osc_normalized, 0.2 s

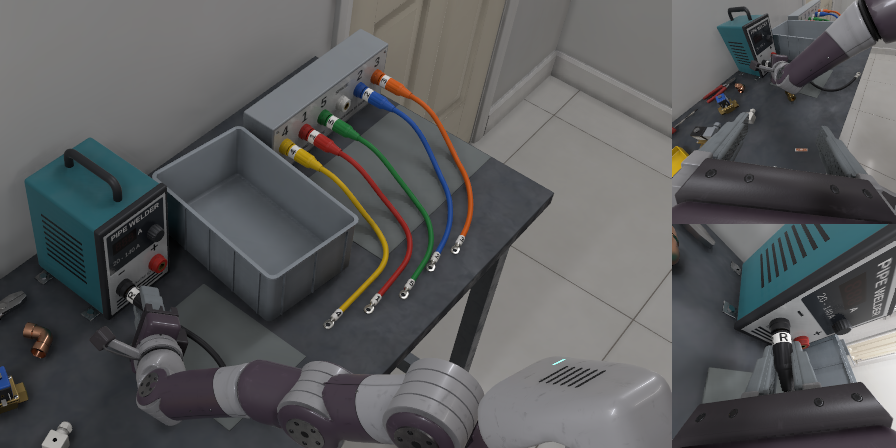R 668 -212 60, 79 -56 -27, 1 -43 90, 24. L 394 76 182, 55 -67 -50, -84 -45 -31, 94. Camera -108 443 1343, 38 -56 -73, -76 -64 9

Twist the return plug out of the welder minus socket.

[0.000, -0.001, 0.002, 0.000, 0.000, 0.000, 0.99, 0.000, 0.000, 0.000, 0.000, 0.000, 0.000, -1.00]
